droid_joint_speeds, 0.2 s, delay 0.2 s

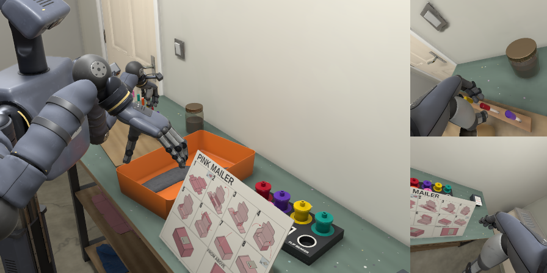R joints 89 54 -50 122 -99 100 -132, 459 -200 1321, 0 0 -100, 97 26 0, 96, tips 15 -12 123, 21 106 124, 4 106 125, -13 107 122, -28 104 102. L joints -18 25 89 104 16 -90 10, 64 738 1029, 0 0 -100, -5 -100 0, 23, tips 15 -28 124, 24 -66 125, 6 -66 125, -10 -40 66, -22 -39 60. Torso joints 832. Base. Camera 792 -974 1783, -24 86 -44, 96 26 -2

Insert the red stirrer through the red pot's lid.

[0.00, 0.00, 0.00, 0.00, 0.00, 0.00, 0.00, 0.00, 0.000, 0.000, 0.000, 0.000, 0.000, 0.000, 0.000, 0.000, 0.000, 0.000, 0.000, 0.000, 0.000, 0.000, 0.000, 0.00, -0.02, -0.01, -0.02, -0.01, 0.04, 0.00, 0.91, 0.001, -0.015, 0.000, 0.000, 0.021, 0.000, 0.000, 0.021, 0.000, 0.000, 0.000, 0.000, 0.000, 0.000, 0.000, 0.000, 0.000, 0.000, 0.00]
